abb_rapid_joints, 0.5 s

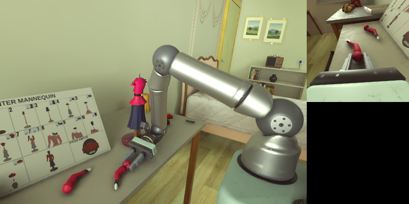R joints -8 65 -24 110 -89 -89 -172, 491 106 19, 7 92 -38, 100 -7 0, 33. Torso joints 470. Base. Camera 74 651 487, 49 -82 -29, -85 -52 7
MoveAbsJ [-7.7,64.9,-23.9,109.5,-88.9,-89.2,-172.1], vmax, fine, tool0;
g_MoveTo 33.2;
Set_torso [470.2];
Set_base [0.0,0.0,0.0];

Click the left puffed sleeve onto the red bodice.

MoveAbsJ [-8.8,58.7,-26.1,112.9,-91.2,-88.1,-169.0], vmax, fine, tool0;
g_MoveTo 29.3;
Set_base [0.0,-0.1,0.0];
